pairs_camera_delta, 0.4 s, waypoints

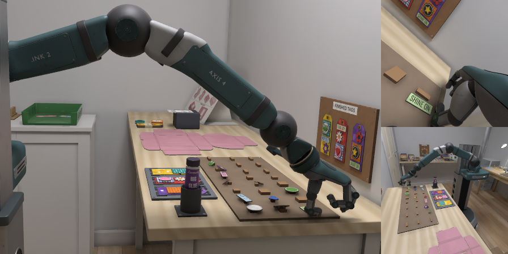R 308 193 937, 8 98 18, 99 -10 7, 25, tips 16 19 106, 16 75 107, 6 43 74. Base. Camera 343, 4 -98 -17

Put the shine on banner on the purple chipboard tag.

position x=-4 y=+3 z=+10 rotation rx=+0.0 ry=-0.5 rz=-0.1 grip=-1 thumb thumb_x=+0 thumb_y=+0 thumb_z=+0 index index_x=+0 index_y=+0 index_z=+0 middle middle_x=+0 middle_y=+0 middle_z=+0 | base forward=+0 left=+0 turn_left=+0.0
